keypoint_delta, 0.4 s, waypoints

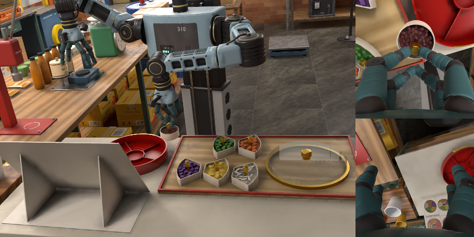R -444 420 1560, 0 100 0, 88 0 -47, 112, tips 19 -66 131, 19 66 131, -19 66 131, -19 -66 131. L -94 615 1338, 8 99 11, -82 0 58, 9, tips 19 13 129, 19 -12 131, -19 -3 130, -19 6 130. Base. Camera 751, -5 42 91, 99 12 0

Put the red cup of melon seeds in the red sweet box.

R499500501500501499500500499 L374513497516500490493500492t500471482i500544464m500539462r500460465 B500500500
